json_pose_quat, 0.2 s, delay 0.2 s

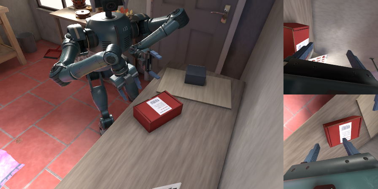R 537 -104 190, 12 32 -94, -17 94 29, 75. L 448 92 210, 99 13 0, 0 0 100, 110. Base. Camera 1118 -386 742, -65 37 -66, 48 87 2
{"right": {"position": [0.537, -0.104, 0.190], "rotation": [0.072, -0.076, 0.982, 0.155], "gripper": 0.075}, "left": {"position": [0.448, 0.092, 0.210], "rotation": [0.466, 0.465, 0.533, 0.532], "gripper": 0.110}, "base": [0.000, 0.000, 0.000]}

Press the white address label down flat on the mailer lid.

{"right": {"position": [0.538, -0.114, 0.193], "gripper": 0.110}, "left": {"rotation": [0.466, 0.466, 0.533, 0.531]}}
